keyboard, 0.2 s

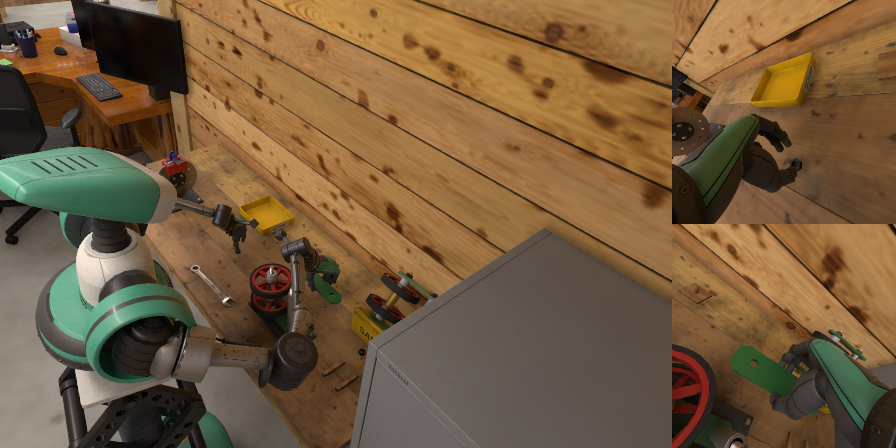R 31 1040 1038, 0 100 -1, 77 0 64, 39, tips 15 21 124, 24 74 125, 6 74 125, -10 43 56, -22 42 51. L -267 1175 1360, 0 100 0, -13 0 -99, 29, tips 15 -25 124, 24 -69 125, 6 -69 125, -10 -40 66, -22 -39 60. Base. Camera 1218, 5 62 79, 100 -7 0

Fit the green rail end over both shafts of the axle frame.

R> a36 r20 w18 x15
